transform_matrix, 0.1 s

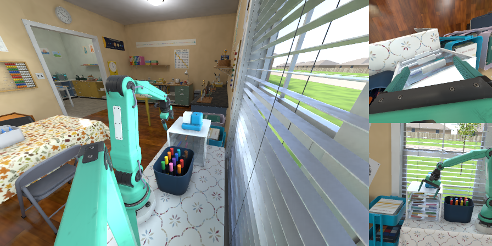R 311 339 989, 25 27 -93, 66 66 37, 110. Camera 24 -439 1365, 43 80 -42, 88 -47 0
matrix: -0.712 0.657 0.247 0.311 0.702 0.659 0.270 0.339 0.014 0.366 -0.931 0.989; gripper: 0.110

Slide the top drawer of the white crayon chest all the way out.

matrix: -0.712 0.661 0.238 0.330 0.702 0.666 0.253 0.342 0.009 0.347 -0.938 0.956
